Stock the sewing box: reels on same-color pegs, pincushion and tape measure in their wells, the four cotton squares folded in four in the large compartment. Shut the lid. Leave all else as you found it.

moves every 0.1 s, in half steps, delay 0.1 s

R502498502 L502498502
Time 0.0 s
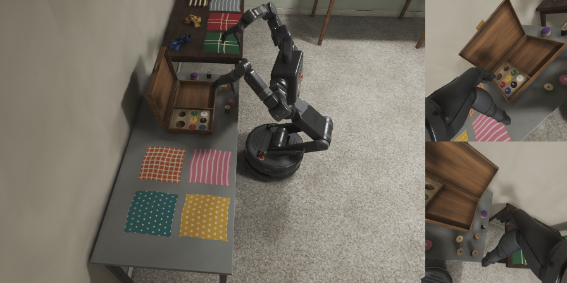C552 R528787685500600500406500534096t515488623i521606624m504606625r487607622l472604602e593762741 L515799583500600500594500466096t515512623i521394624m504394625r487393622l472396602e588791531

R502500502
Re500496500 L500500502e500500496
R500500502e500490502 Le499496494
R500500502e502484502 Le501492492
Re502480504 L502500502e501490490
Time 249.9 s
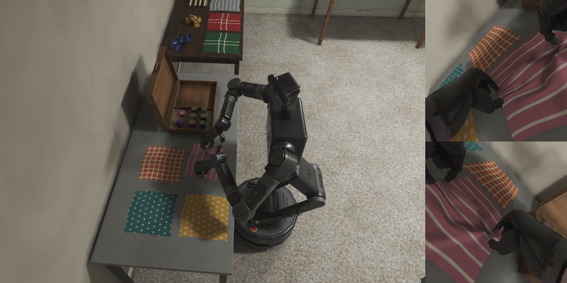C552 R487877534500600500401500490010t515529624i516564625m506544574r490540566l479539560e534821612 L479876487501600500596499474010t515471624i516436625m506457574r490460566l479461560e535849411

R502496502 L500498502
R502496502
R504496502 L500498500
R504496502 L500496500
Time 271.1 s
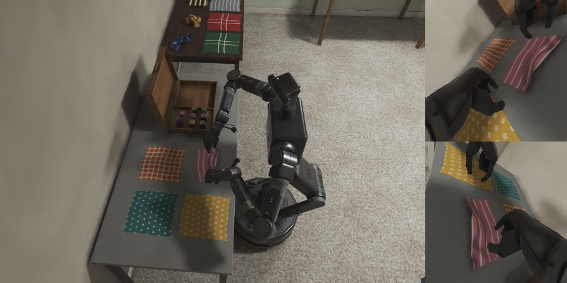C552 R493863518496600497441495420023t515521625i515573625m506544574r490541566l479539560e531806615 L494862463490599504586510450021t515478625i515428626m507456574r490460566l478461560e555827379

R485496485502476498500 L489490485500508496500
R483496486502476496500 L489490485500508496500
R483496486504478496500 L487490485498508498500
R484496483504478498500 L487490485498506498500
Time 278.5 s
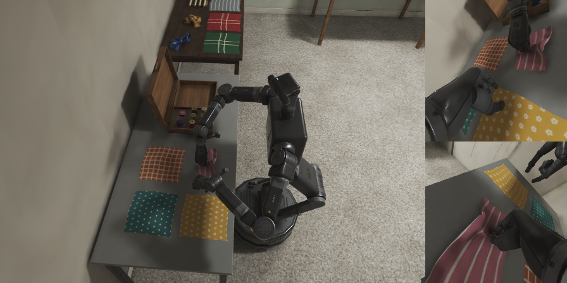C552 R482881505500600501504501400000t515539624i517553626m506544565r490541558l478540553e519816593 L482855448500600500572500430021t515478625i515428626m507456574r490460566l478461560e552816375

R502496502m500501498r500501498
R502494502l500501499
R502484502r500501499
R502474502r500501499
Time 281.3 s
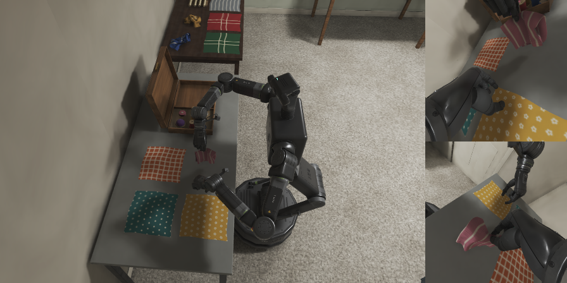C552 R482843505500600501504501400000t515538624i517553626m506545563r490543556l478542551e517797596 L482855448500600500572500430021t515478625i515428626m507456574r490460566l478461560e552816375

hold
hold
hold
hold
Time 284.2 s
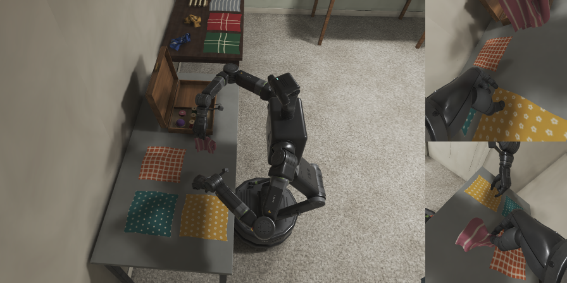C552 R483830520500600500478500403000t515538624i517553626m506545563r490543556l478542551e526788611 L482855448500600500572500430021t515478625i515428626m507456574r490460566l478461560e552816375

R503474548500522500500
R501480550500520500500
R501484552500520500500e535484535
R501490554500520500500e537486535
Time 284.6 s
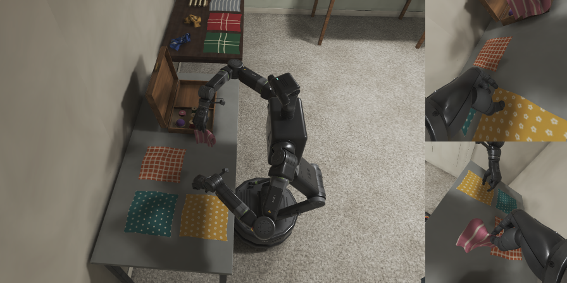C552 R483825529500600500463500407000t515539624i517553626m506545563r490543556l478542551e533785618 L482855448500600500572500430021t515478625i515428626m507456574r490460566l478461560e552816375

R501494556500520500500e537494533
R501498556502520498500
R501498556502520498500
R499498556502520500500
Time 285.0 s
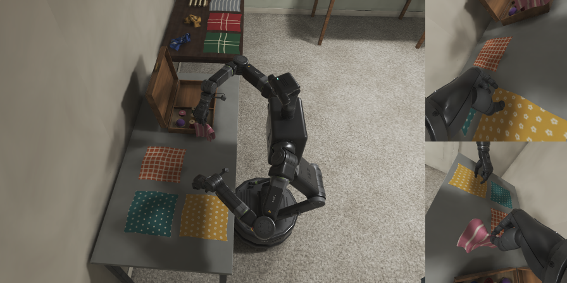C552 R483825541501600500450501413000t515539624i517553626m506545563r490543556l478542551e540785624 L482855448500600500572500430021t515478625i515428626m507456574r490460566l478461560e553816375

R499498556500520500500
R501498556500520500500
R502498558502520500500
R501498556502520498500
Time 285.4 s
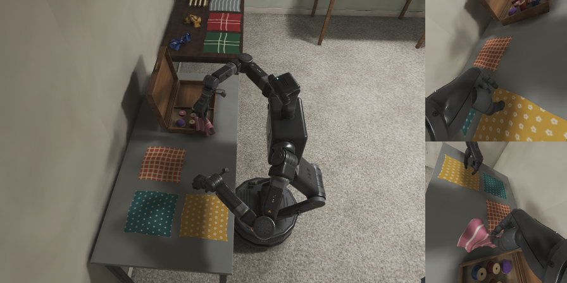C552 R483825554501600501437501423000t515539624i517553626m506545563r490543556l478542551e548786630 L482855448500600500572500430021t515478625i515428626m507456574r490460566l478461560e553816375

R499498556502520498500
R499498554500520500500
R499498556500520500500
R501500556502520500500
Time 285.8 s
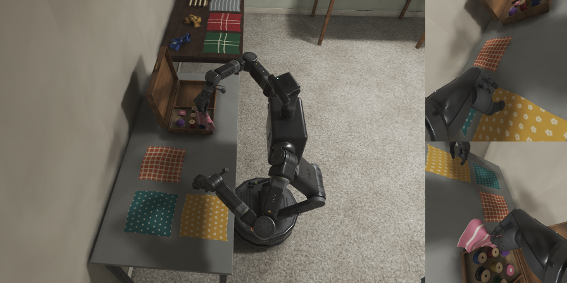C552 R482824564502600501427502431000t514539624i517553626m506545563r490543556l478542551e556787634 L482855448500600500572500430021t515478625i515428626m507456574r490460566l478461560e553816375

R499500556502520500500
R499498556502520500500
R499498554500520498500
R499498554500520500500e529496511
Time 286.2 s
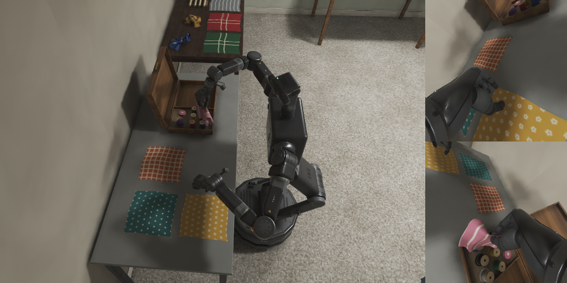C552 R482825575502600501418503442000t514539624i517553626m506545563r490543556l478542551e562787636 L482855448500600500572500430021t515478625i515428626m507456574r490460566l478461560e553816375

R499498556502522500500
R499498554502520500500
R501498554502520498500
R499498556500520500500
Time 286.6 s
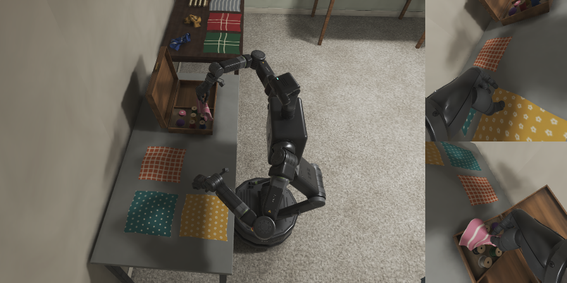C552 R482825587503600501411503455000t514539624i517553626m506545563r490543556l478542551e568787638 L482855448500600500572500430021t515478625i515428626m507456574r490460566l478461560e552816375

R499498556500520500500
R499498556502520500500
R499498554502520498500
R499498554502520500500
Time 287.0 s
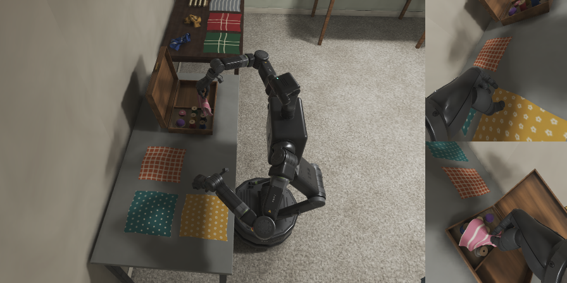C552 R482825598504600501405504468000t514539624i517553626m506545563r490543556l478542551e573788639 L482855448500600500572500430021t515478625i515428626m507456574r490460566l478461560e552816375

R499500554500520500500
R501500556500520500500
R501502556502520498500
R501506556502520498500
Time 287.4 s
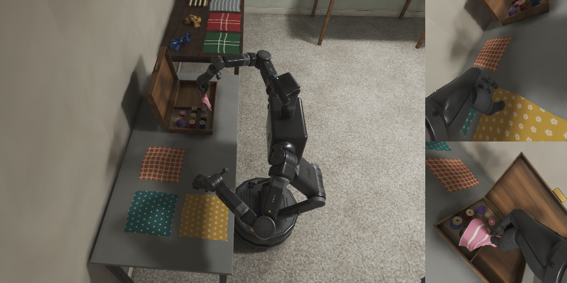C552 R482825611505600501401505484000t514539624i517553626m506545563r490543556l478542551e576789640 L482855448500600500572500430021t515478625i515428626m507456574r490460566l478461560e552816375

R501512556502518498500
R501520556500516500500
R503526554500514500500
R505532554502512498500
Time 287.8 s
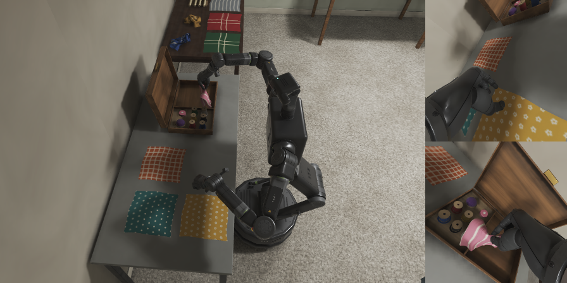C552 R482828621505600500400505494000t514539624i517553626m506545563r490543556l478542551e580790641 L482855448500600500572500430021t515478625i515428626m507456574r490460566l478461560e552816375

R505536554502512498500
R505538552500510498500
R507538550500510498500
R506534544502508498500
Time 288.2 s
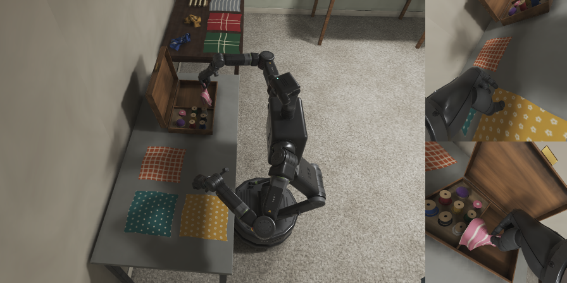C552 R484836633507600500400507502000t514539624i517553626m506545563r490543556l478542551e582791641 L482855448500600500572500430021t515478625i515428626m507456574r490460566l478461560e552816375

R504530538502508498500
R502520526
R501512514500504500500
hold
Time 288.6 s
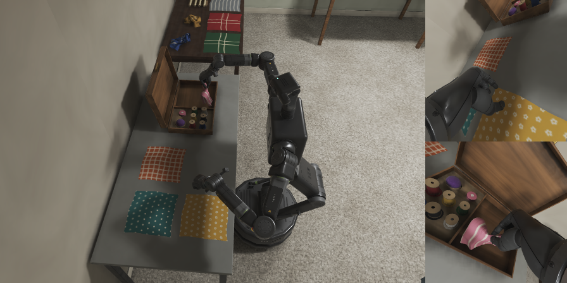C552 R485842640508600500401508507000t514539624i517553626m506545563r490543556l478542551e582792641 L482855448500600500572500430021t515478625i515428626m507456574r490460566l478461560e552816375

R502500500
hold
hold
hold
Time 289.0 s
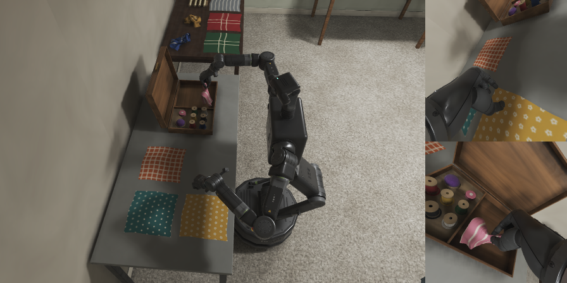C552 R485842640508600500401508508000t514539624i517553626m506545563r490543556l478542551e583792641 L482855448500600500572500430021t515478625i515428626m507456574r490460566l478461560e552816375

hold
hold
R498498496
hold
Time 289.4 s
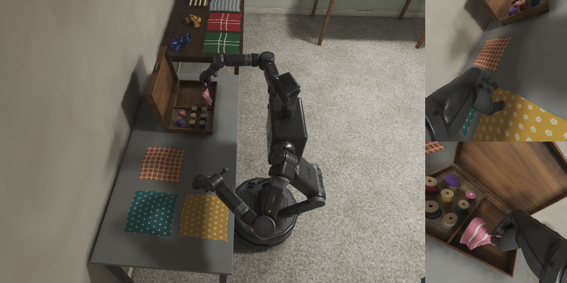C552 R485842640508600500401508508000t514539624i517553626m506545563r490543556l478542551e583792641 L482855448500600500572500430021t515478625i515428626m507456574r490460566l478461560e552816375

hold
hold
hold
hold
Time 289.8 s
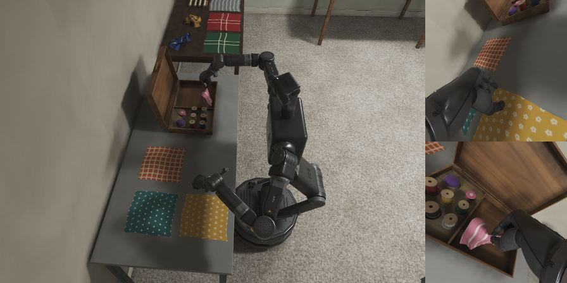C552 R484842640508600500401508508000t514539624i517553626m506545563r490543556l478542551e582792641 L482855448500600500572500430021t515478625i515428626m507456574r490460566l478461560e552816375

R500496498
hold
R500498498
R498502500
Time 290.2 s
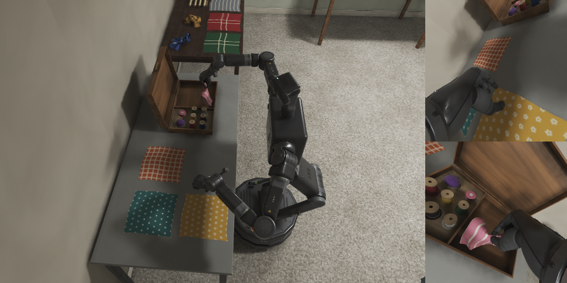C552 R484842640508600500401508508000t514539624i517553626m506545563r490543556l478542551e582792641 L482855448500600500572500430021t515478625i515428626m507456574r490460566l478461560e552816375

R496506500500500498500
R494510503
R490516505500500496500
R487520507500500496500
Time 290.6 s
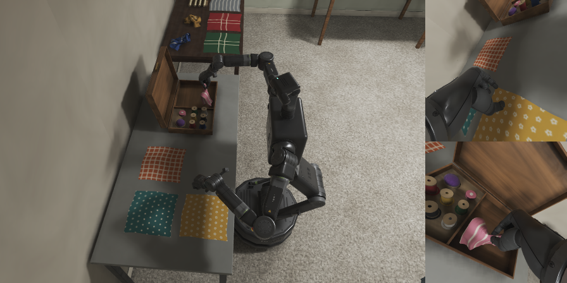C552 R483845641510600499401510507000t514539624i517553626m506545563r490543556l478542551e580792641 L482855448500600500572500430021t515478625i515428626m507456574r490460566l478461560e552816375

R482524506499500494500e474494498
R482526506499500494500
R480524506500500496500
R482528506499500494500
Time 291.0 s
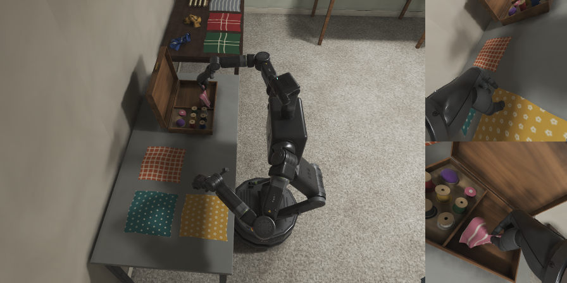C552 R479851642514599499401514507000t514539624i517553626m506545563r490543556l478542551e575792640 L482855448500600500572500430021t515478625i515428626m507456574r490460566l478461560e552816375

R482528504
R480526502502500496500
R480524502501500494500
R480524500499500494500
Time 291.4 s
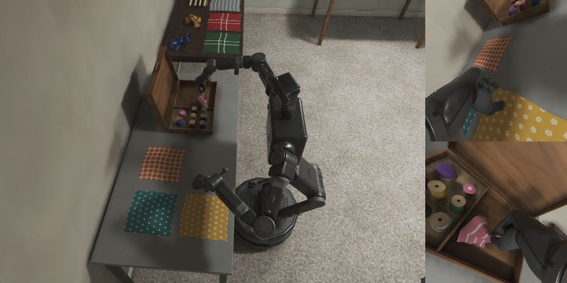C552 R476856643518598499402518507000t514539624i517553626m506545563r490543556l478542551e568793638 L482855448500600500572500430021t515478625i515428626m507456574r490460566l478461560e552816375

R480526500499500494500
R480526500
R480524500499500494500
R480524500499500494500
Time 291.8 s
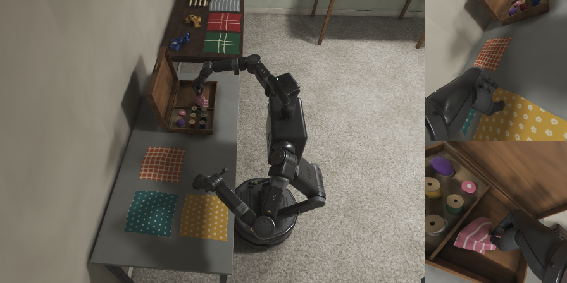C552 R471862643523597498403523507000t514539624i517553626m506545563r490543556l478542551e561795636 L482855448500600500572500430021t515478625i515428626m507456574r490460566l478461560e552816375

R478524500499500494500
R478522500502500496500
R478522500501500494500
R476522500499500494500
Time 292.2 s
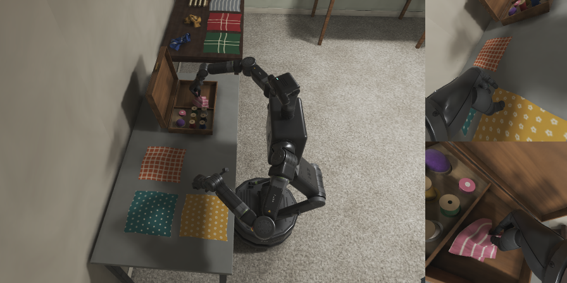C552 R467867643526597498404526507000t514539624i517553626m506545563r490543556l478542551e553797632 L482855448500600500572500430021t515478625i515428626m507456574r490460566l478461560e552816375

R476522500499500494500
R476520500500500496500
R474518500502500496500
R474520502501500494500
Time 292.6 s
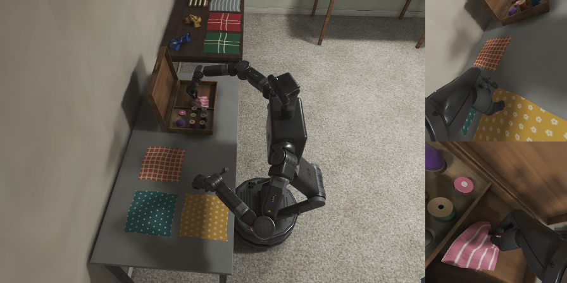C552 R462872644530595497405530507000t514539624i517553626m506545563r490543556l478542551e544800627 L482855448500600500572500430021t515478625i515428626m507456574r490460566l478461560e552816375

R472518501499500494500
R476516500500500496500
R482512500502500496500
R488508501
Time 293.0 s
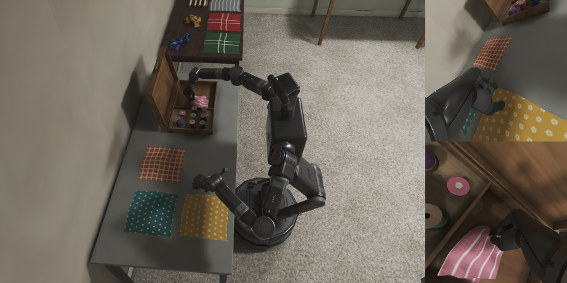C552 R456876644534594497406534507000t514539624i517553626m506545563r490543556l478542551e533804618 L482855448500600500572500430021t515478625i515428626m507456574r490460566l478461560e552816375

R494504499500500498500
R498502500
hold
hold
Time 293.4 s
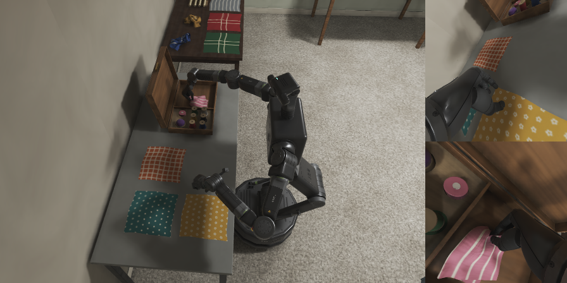C552 R456877644535594497406535506000t514539624i517553626m506545563r490543556l478542551e530806614 L482855448500600500572500430021t515478625i515428626m507456574r490460566l478461560e552816375

hold
R502496500
hold
Rt504521491i504478489m500499502r500499502l500499501
Rt502505497i501495497m500499507r500498506l501497503
Rt501493500i498510500m500499507l501498507
Rt501490501i498512500m500500506r500499507l501499505
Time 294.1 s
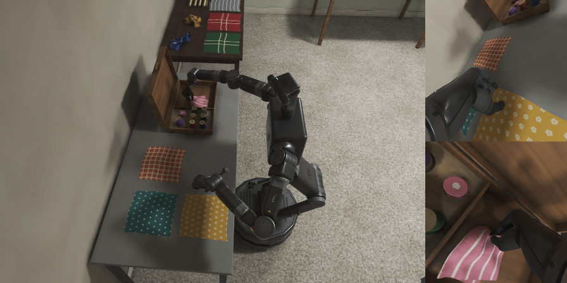C552 R456876644535594497406535506000t514538623i517554625m506544569r490541560l479539554e530806614 L482855448501600500572500430021t515478625i515428626m507456574r490460566l478461560e552816375

Rt501488502i498513500m500500505
Rt500495501i499505500m500499503r500500504l500500502
Ri500501500m500500502
Ri500499500m500500501l500500502
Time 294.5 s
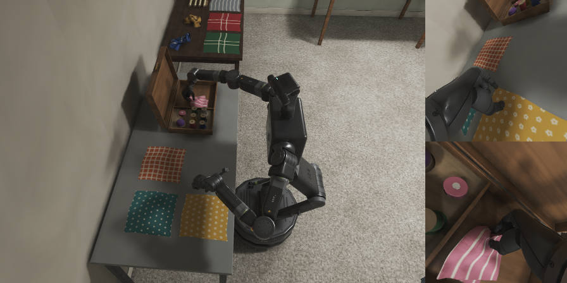C552 R456876644535594497406535506011t515529625i515565625m506544574r490540566l478539559e530806614 L482855448500600500572500430021t515478625i515428626m507456574r490460566l478461560e552816375

hold
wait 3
R502496502
hold
hold
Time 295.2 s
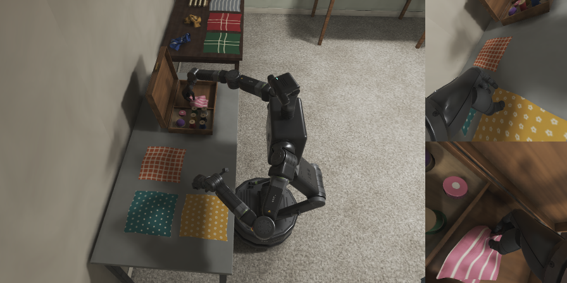C552 R456876645534594497406535507010t515529625i515565625m506543574r490540566l479539559e530806614 L482855448500600500572500430021t515478625i515428626m507456574r490460566l478461560e552816375

R502498498
hold
hold
R500494500500500502500t500496500i500504500
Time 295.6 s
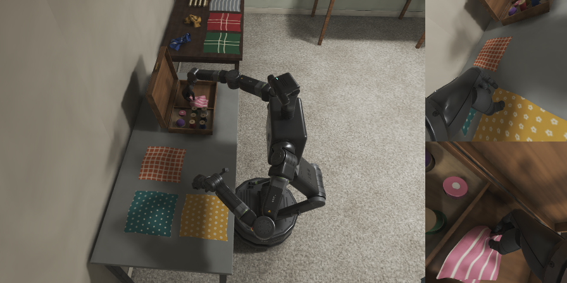C552 R456876644534594497406535506010t515529625i515565625m506543574r490540566l479539559e530806614 L482855448500600500572500430021t515478625i515428626m507456574r490460566l478461560e552816375

R498488500500500504500t500492500i500508500
R494480501501500508500i500507500
R492474501501500510500
R492468499501500512500
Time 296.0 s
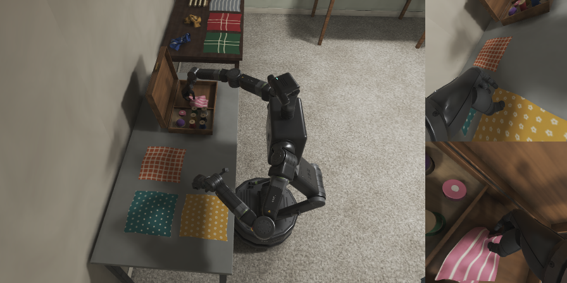C552 R454873645530595498405530507022t515522625i515572625m506544574r490540566l479539559e533804617 L482855448500600500572500430021t515478625i515428626m507456574r490460566l478461560e552816375

R493462495501500514500
R501458490501500514500
R511456487501500512500e546468542
R517456484501500512500
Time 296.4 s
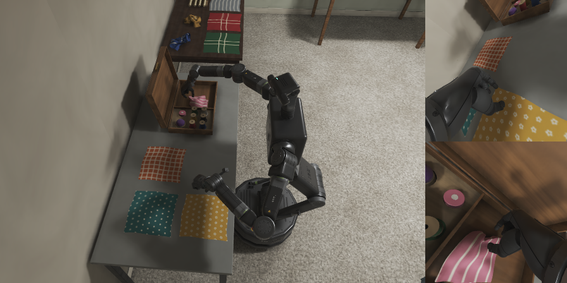C552 R453866643521598499403521507022t515521625i515572625m506544574r490540566l479539559e541799625 L482855448501600500572500430021t515478625i515428626m507456574r490460566l478461560e552816375

R517458484501500512500
R517458484499500512500
R517458484499500510500
R517458484499500512500
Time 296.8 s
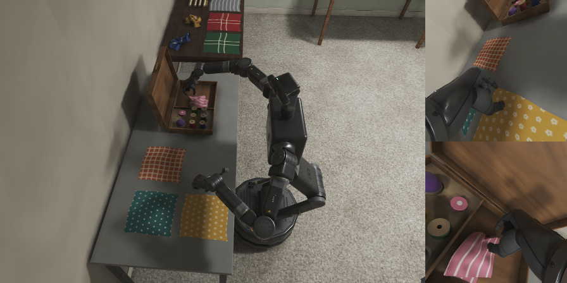C552 R456857640513599499401513507022t515521625i515572625m506544574r490540566l479539559e550795631 L482855448500600500572500430021t515478625i515428626m507456574r490460566l478461560e552816375

R516458482501500512500
R517458484501500512500
R517458484501500510500
R515464487499500510500
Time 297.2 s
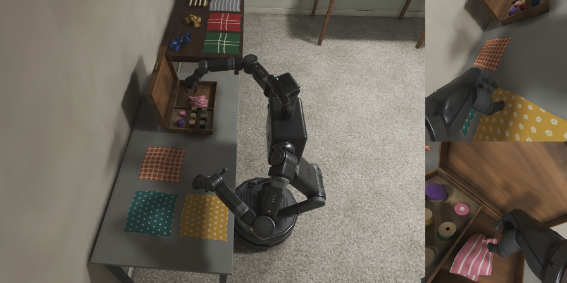C552 R459849637505600500400505507022t515521625i515572625m506544574r490540566l479539559e559792635 L482855448500600500572500430021t515478625i515428626m507456574r490460566l478461560e552816375

R511470487499500508500
R507478491501500506500
R505486493
R504492498
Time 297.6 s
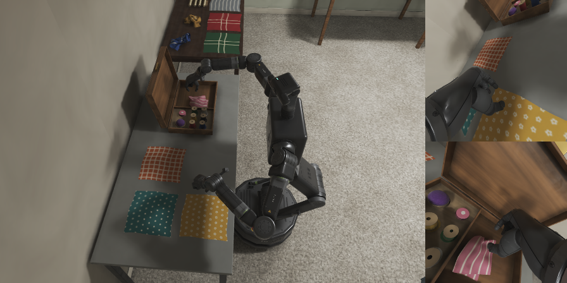C552 R461845635500600501400500507022t515521625i515572625m506544574r490540566l479539559e563792637 L482855448500600500572500430021t515478625i515428626m507456574r490460566l478461560e552816375

hold
hold
hold
R499498490t500499500i500501500 L496498500t500501500i500498500
R500496480 L490498503500498500500
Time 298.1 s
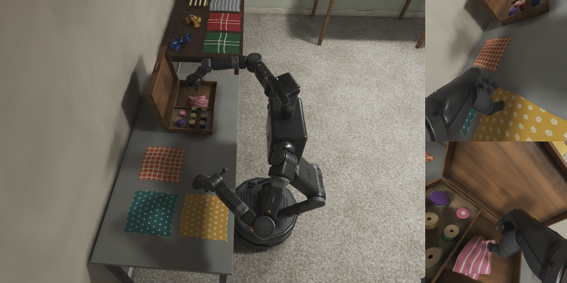C552 R461845635500600500400500507022t515521625i515572625m506544574r490540566l479539559e563791637 L482855448500600500572500430021t515478625i515428626m507456574r490460566l478461560e552817375

R499496466500498502500e500492500 L481498508500496500500
R498496454 L471500513500494500500t500501500
R496496440500496500500 L464500518500492500500
R495494430 L458498518500490500500
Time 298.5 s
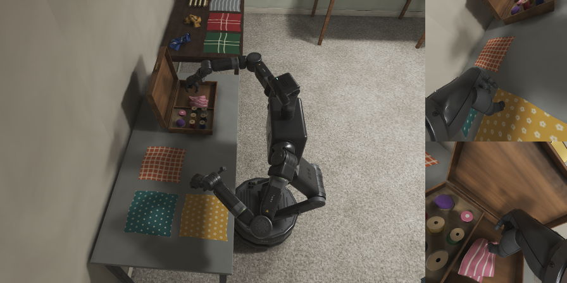C552 R460844627499600500400499506023t515520625i515573625m506544574r490540566l479539559e562790636 L478855450501600500574500433023t515479625i515426626m507456574r490460566l478461560e547820379

R495494426500496500500 L456498518500490500500
R497494428500496500500 L458498518500490500500
R497494428500496500500 L458498518498490500500
R497494428498496500500 L456496520500488502500
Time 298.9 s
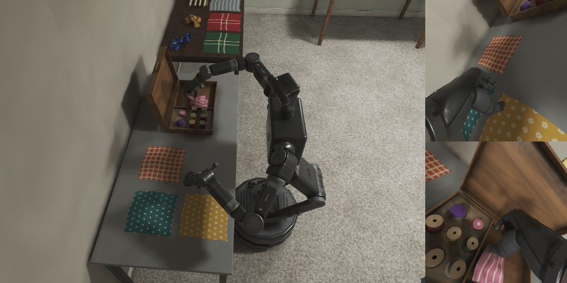C552 R459844613500600500400500503023t515520625i515573625m506544574r490540566l479539559e558790635 L468855454501600500579499438023t515479625i515426626m507456574r490460566l478461560e539824386

R497494428498496500500e475494488 L458498518500488502500
R497494428500496500500e473490487 L458498518500490500500
R493496426500496500500e464492481 L458498518498490500500
R489500429500496500500e462498480 L458498520500490502500
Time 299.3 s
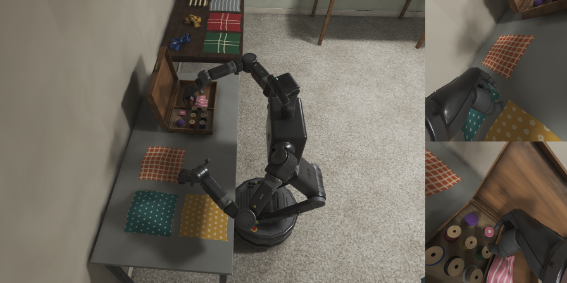C552 R457843598500600500400500501023t515520625i515573625m506544574r490540566l479539559e552789632 L459855458501600500583499444023t515479625i515426626m507456574r490460566l478461560e531826393

R483508429500496500500e455500474 L458498520500490502500
R480512434500496500500e455500472 L458498520500490500500
R474516438 L456498518500490500500
R470522441500498500500 L458504520500490502500
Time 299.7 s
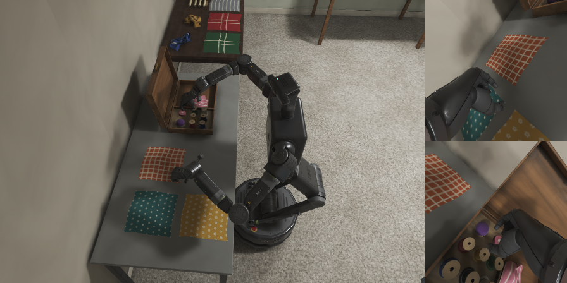C552 R453845584500600500400500498023t515520625i515573625m506544574r490540566l479539559e543789627 L450855463502600500587499451023t515480625i515426626m507456574r490460566l478461560e525827400

R466522441500498500500 L458506520500490502500
R466522441 L460508522500490500500
R468522441500498502500 L460510522498492500500
R468522441500496502500 L460514522498492502500
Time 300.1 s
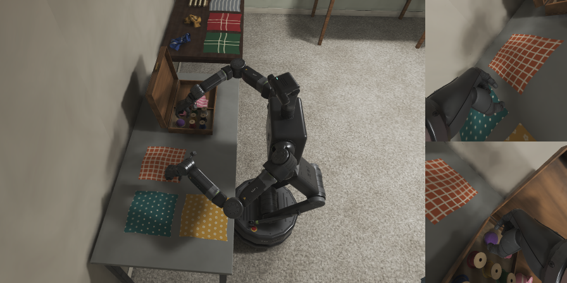C552 R446850572500600500400500497023t515520625i515573625m506544574r490540566l479539559e533791618 L441857467502600500590498457023t515480625i515426626m507456574r490460566l478461560e519827408

R468522441e455510452 L460518522500492502500
R466522443500498500500e457508450 L462518522500492502500
R466522441500498500500e459512448 L462518524500494500500
R468524443e461516445 L462518524500494502500
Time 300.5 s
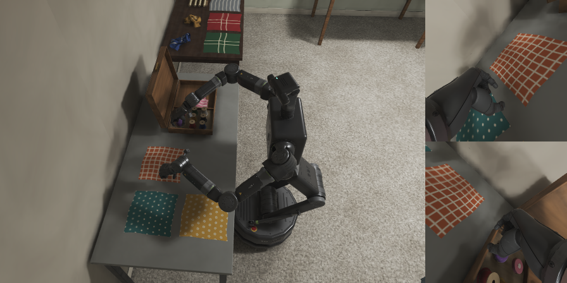C552 R439855560500600500400500495023t515520625i515573625m506544574r490540566l479539559e524794608 L432861472501600499592499462023t515480625i515426626m507456574r490460566l478461560e514828417

R468522441500498502500e464516443 L462518524500494502500
R468522441500498502500e466518441 L462520524500492502500
R468522443e468518439 L462518522500492500500
R468526443500498500500 L462520522500492500500
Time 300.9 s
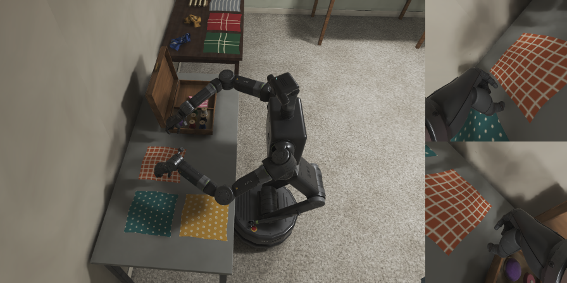C552 R431860548500600500400500493023t515520625i515573625m506544574r490540566l479539559e517797596 L424865477501600500594499466023t515480625i515426626m507456574r490460566l478461560e510827426

R465528447 L462520522500494502500
R467534451500498500500 L464524522500494502500
R469546465 L473532517500494500500
R472552477 L483540512
